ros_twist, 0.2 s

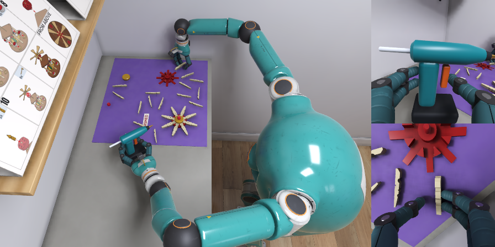R 543 -532 21, 1 -1 -100, 81 -58 2, 28, tips 0 -23 145, 12 22 147, -12 22 147. L 630 28 115, 67 -74 -8, -74 -67 -1, 46, tips 0 33 146, 12 -31 147, -12 -31 147. Base. Camera 311 537 1067, 11 -56 -82, -98 -19 -1

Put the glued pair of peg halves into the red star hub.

right_twist: {linear: {x: -0.016, y: 0.006, z: 0.043}, angular: {x: 0.00, y: 0.00, z: 0.00}}
right_gripper: {position: 0.022}
right_thumb: {thumb_x: 0.000, thumb_y: 0.021, thumb_z: -0.005}
right_index: {index_x: 0.000, index_y: -0.021, index_z: -0.005}
right_middle: {middle_x: 0.000, middle_y: -0.019, middle_z: -0.005}
left_twist: {linear: {x: 0.000, y: 0.000, z: 0.000}, angular: {x: 0.00, y: 0.00, z: 0.00}}
left_gripper: {position: 0.031}
left_thumb: {thumb_x: 0.000, thumb_y: 0.000, thumb_z: 0.000}
left_index: {index_x: 0.000, index_y: 0.000, index_z: 0.000}
left_middle: {middle_x: 0.000, middle_y: 0.000, middle_z: 0.000}
cmd_vel: {linear: {x: 0.000, y: 0.000}, angular: {z: 0.00}}
